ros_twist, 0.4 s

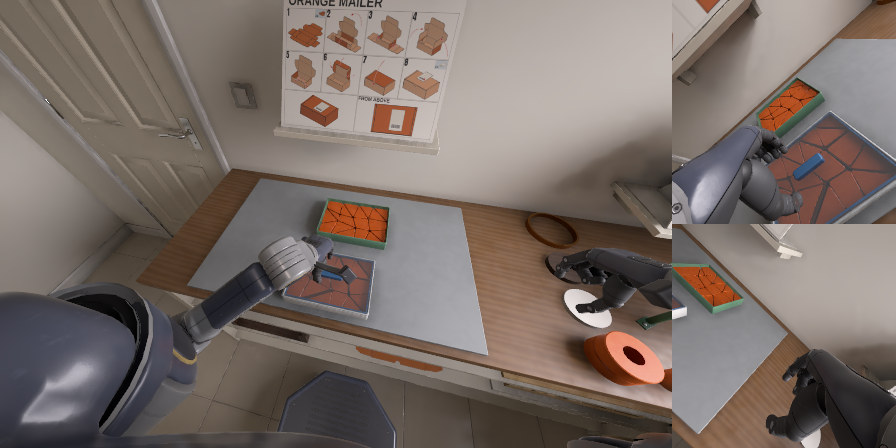R 383 -381 262, -1 1 -100, 98 18 -1, 35, tips 15 13 125, 15 80 125, 7 44 74, -10 40 66, -21 39 59. L 387 116 141, 2 -1 -100, -100 7 -2, 59, tips 15 -10 124, 21 -84 126, 4 -84 125, -13 -84 122, -27 -86 110. Base. Head 13 50. Camera 107 16 669, 63 15 -77, 23 -97 0

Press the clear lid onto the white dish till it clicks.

right_twist: {linear: {x: 0.000, y: 0.000, z: 0.000}, angular: {x: 0.00, y: 0.00, z: 0.00}}
right_gripper: {position: 0.034}
right_thumb: {thumb_x: 0.000, thumb_y: 0.000, thumb_z: 0.000}
right_index: {index_x: 0.000, index_y: 0.000, index_z: 0.000}
right_middle: {middle_x: 0.000, middle_y: 0.000, middle_z: 0.000}
right_ring: {ring_x: 0.000, ring_y: 0.000, ring_z: 0.000}
right_little: {little_x: 0.000, little_y: 0.000, little_z: 0.000}
left_twist: {linear: {x: -0.039, y: 0.034, z: 0.092}, angular: {x: 0.00, y: 0.00, z: 0.00}}
left_gripper: {position: 0.060}
left_thumb: {thumb_x: 0.000, thumb_y: 0.000, thumb_z: 0.000}
left_index: {index_x: 0.000, index_y: 0.000, index_z: 0.000}
left_middle: {middle_x: 0.000, middle_y: 0.000, middle_z: 0.000}
left_ring: {ring_x: 0.000, ring_y: 0.000, ring_z: 0.000}
left_little: {little_x: 0.000, little_y: 0.000, little_z: 0.000}
cmd_vel: {linear: {x: 0.000, y: 0.000}, angular: {z: 0.000}}
head: {pan: 0.00, tilt: 0.00}
